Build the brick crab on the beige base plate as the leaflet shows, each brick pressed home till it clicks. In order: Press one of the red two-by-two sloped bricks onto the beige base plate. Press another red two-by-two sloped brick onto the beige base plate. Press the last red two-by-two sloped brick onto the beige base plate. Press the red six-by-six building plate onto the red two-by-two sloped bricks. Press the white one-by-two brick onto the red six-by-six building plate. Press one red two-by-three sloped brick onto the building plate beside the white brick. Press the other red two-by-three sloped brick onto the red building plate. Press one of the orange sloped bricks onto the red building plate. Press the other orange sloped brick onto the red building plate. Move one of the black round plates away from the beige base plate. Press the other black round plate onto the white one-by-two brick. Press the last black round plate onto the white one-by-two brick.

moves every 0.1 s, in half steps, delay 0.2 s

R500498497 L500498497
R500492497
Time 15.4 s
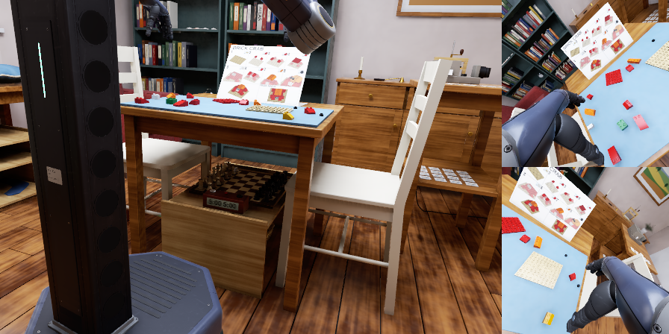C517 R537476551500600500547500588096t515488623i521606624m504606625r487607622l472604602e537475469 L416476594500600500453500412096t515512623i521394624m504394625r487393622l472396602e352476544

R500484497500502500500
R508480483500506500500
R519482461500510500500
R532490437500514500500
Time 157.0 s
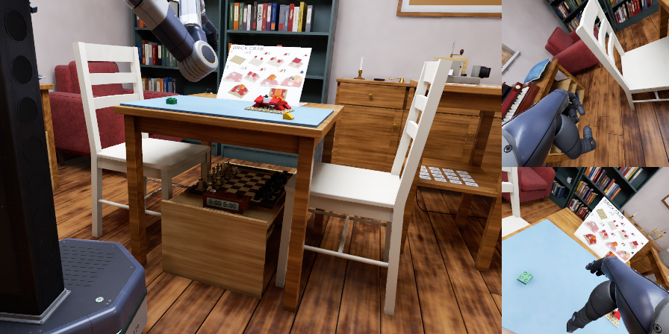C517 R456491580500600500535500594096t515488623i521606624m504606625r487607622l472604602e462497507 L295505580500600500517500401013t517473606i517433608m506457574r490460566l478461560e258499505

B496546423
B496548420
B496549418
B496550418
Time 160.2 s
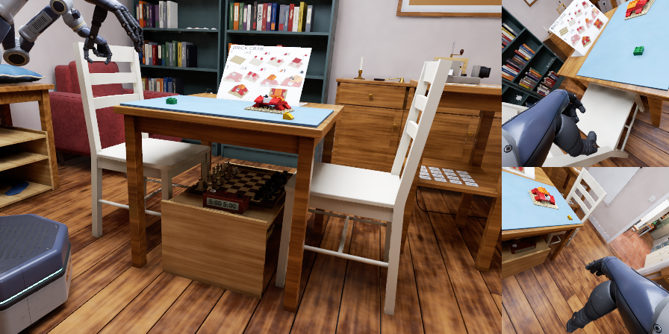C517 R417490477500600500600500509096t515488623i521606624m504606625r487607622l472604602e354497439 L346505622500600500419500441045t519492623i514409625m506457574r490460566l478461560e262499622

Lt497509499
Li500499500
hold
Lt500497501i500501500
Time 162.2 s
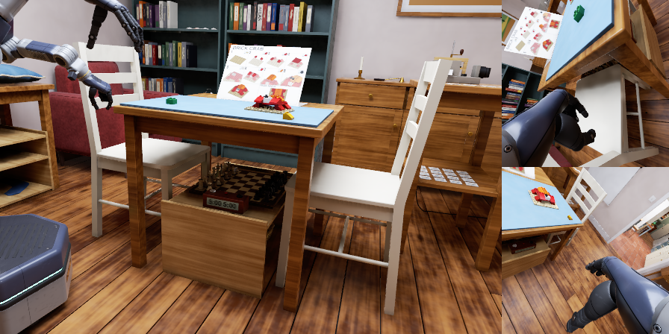C517 R417491477500600500600500509096t515488623i521606624m504606625r487607622l472604602e354497439 L349552618490594533404500471012t516472623i516435624m506457573r490460565l479461559e255496622

L508574494517514502500
L507566495516514501500i499496501
L506550497510510501500
L501534499506506500500
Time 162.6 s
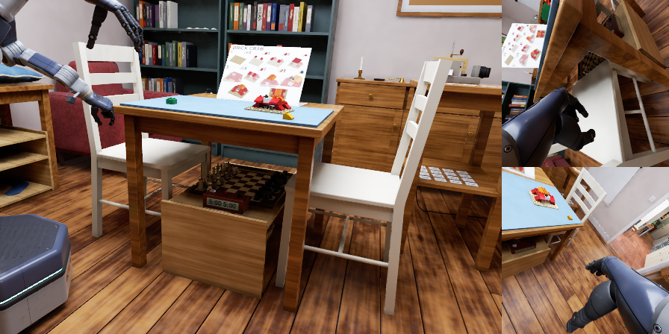C517 R417491477500600500600500509096t515488623i521606624m504606625r487607622l472604602e354497439 L351571617492588547401500484016t515475624i515432625m506457574r490460566l478461560e260501619

L500518500503504500500
L500506500
hold
hold
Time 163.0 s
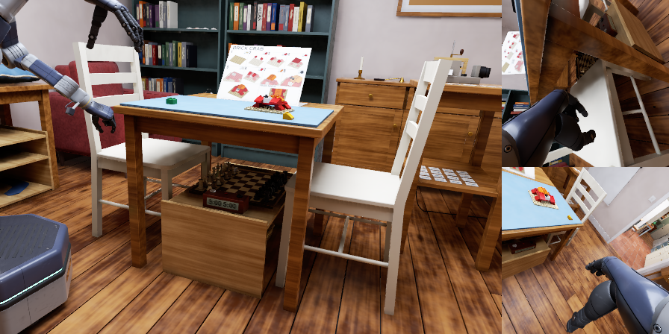C517 R417490477500600500600500509096t515488623i521606624m504606625r487607622l472604602e354497439 L352575617493587549401500487017t515475624i515431625m506457574r490460566l478461560e261502618

hold
R497500500 L497500500
R497506500e500506500 L497506500e500508500
R499512499e500514500 L499512499e501516499
R499518499e503520500 L499518499e501522499
R500524500e503526500 L500524500e501526501
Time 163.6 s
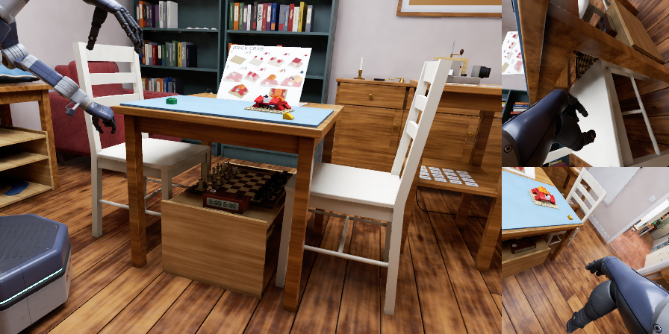C517 R417492477500600500600500509096t515488623i521606624m504606625r487607622l472604602e354498439 L352577617493587549401500487017t515475624i515431625m506457574r490460566l478461560e262502618

R499530501e501532501 L499532501e501532501
R497536500e500538500 L499536501e501538499
R497542500e497542500 L499542499e501542499
R499548499e493546502 L499548499e503544497
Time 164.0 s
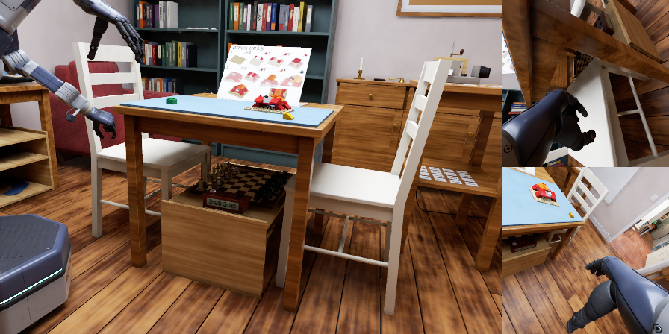C517 R417498478500600500600500509096t515488623i521606624m504606625r487607622l472604602e354504439 L352583617493587549401500487017t515475624i515431625m506457574r490460566l478461560e262508618

R499548499e494546503 L499548499e503544497
R499544499e499544501 L499544499e501544499
R497542500e500542500 L500542500e501544499
R497540500e500540500 L500540500e501542501
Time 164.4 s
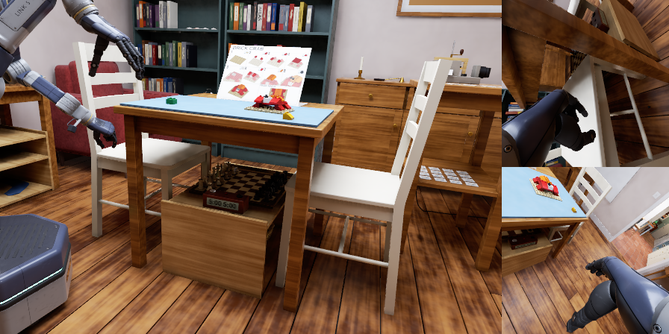C517 R417508477500600500600500509096t515488623i521606624m504606625r487607622l472604602e352514440 L352593617493587549401500487017t515475624i515431625m506457574r490460566l478461560e262517618

R499538499e501540501 L499540501e501540501
R500538500e501540501 L497540500e500540500
R499538501e503538500 L497538500e500540500
R497540500e501540499 L499538499e501542499
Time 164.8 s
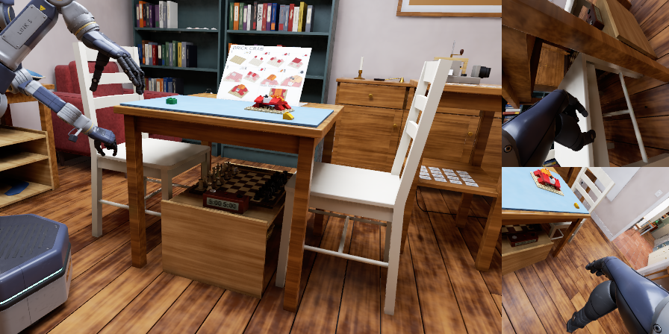C517 R417518477500600500600500509096t515488623i521606624m504606625r487607622l472604602e352523440 L352603617493587549401500487017t515475624i515431625m506457574r490460566l478461560e262527618

R499542499e500542500 L500542500e501544499
R499540499e501542501 L500540500e501542499
R499536499e503538500 L500538500e501540501
R497540500e500540500 L500540500e501540501
